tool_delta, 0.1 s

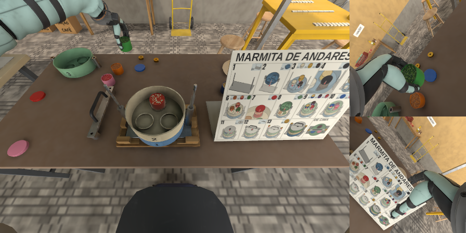R 410 96 179, 0 100 -1, -17 1 99, 81, tips 13 -10 103, 18 89 104, 3 90 105. L -218 274 529, 0 100 1, -17 1 -98, 48, tips 13 -9 105, 18 -70 105, 3 -69 105. Base. Head 0 43. Camera 434, 0 86 50, 100 0 0

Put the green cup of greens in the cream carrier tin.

R501501500500500500500t500500500i500500500m500500500 L499500500500500500486t501488499i500509499m500502500 B481537500
